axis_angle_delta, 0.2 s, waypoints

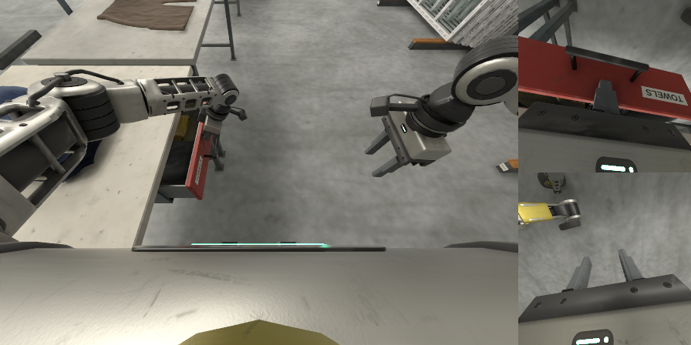R 313 -268 892, 0 9 -100, 100 -1 0, 50. L 510 185 744, 1 46 -89, -100 1 0, 0. Base. Head 0 62. Camera 104 -1 1230, 47 0 -88, 0 -100 0

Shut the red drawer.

right position: 0.0 0.1 0.0; rotation: -1.00 0.03 -0.06 0.1
left position: 0.1 2.5 -0.1; rotation: 0.97 -0.01 0.26 2.3
base: 0.0 0.0 0.0
